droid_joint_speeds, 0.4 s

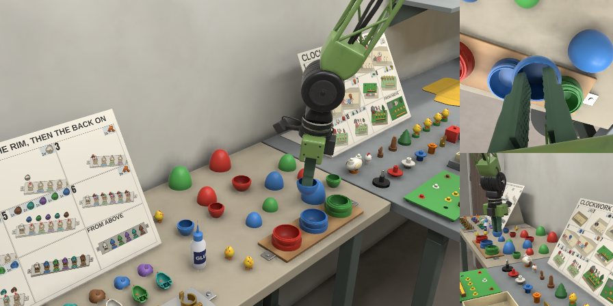R joints -3 29 125 -2 22 4, 690 26 79, 6 -1 -100, 0 -100 1, 15. Torso joints 555. Base. Camera 636 1064 699, 19 -86 -47, -97 -22 1

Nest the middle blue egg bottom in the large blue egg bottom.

[-0.17, -0.02, 0.10, -0.03, -0.08, 0.20, 0.83, 0.000, 0.000, 0.000, 0.000]
